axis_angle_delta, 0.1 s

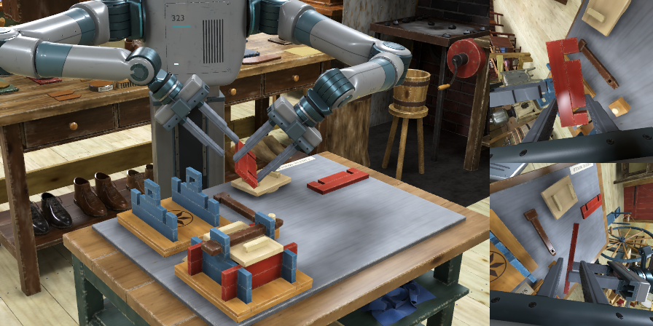R 594 -22 202, 17 69 -71, 17 69 71, 36. L 642 19 163, -16 -69 -71, 17 69 -71, 59. Base. Camera 1963 -328 740, -89 23 -38, 24 97 1

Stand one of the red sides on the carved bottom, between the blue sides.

right position: 0.1 0.3 -0.3
left position: 0.0 -0.1 0.0; gripper: 4.9
base: 0.0 0.0 0.0
